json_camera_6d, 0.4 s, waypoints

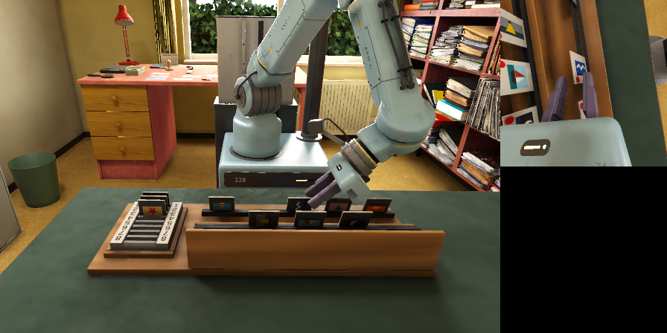R 116 49 600, -72 63 29, -1 -43 90, 25. Base. Camera 355, 2 -91 -42
{"arm": {"position": [0.116, 0.049, 0.600], "rotation": [-0.692, -0.649, -0.315, -0.009, -0.429, 0.903], "gripper": 0.025}, "base": [0.000, 0.000, 0.000]}

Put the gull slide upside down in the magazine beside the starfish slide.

{"arm": {"position": [0.115, 0.050, 0.600], "rotation": [-0.694, -0.647, -0.315, -0.009, -0.430, 0.903], "gripper": 0.000}, "base": [0.000, 0.000, 0.000]}
